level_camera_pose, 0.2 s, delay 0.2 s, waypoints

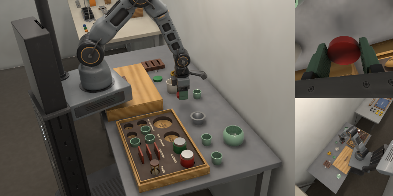R 105 847 1318, 0 100 1, 9 1 -100, 51. Base. Camera 1725, -4 55 84, 100 7 0
R526712579500600501509501400051 B500500500

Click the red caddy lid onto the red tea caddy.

R526704557500600500488500401041 B501500500
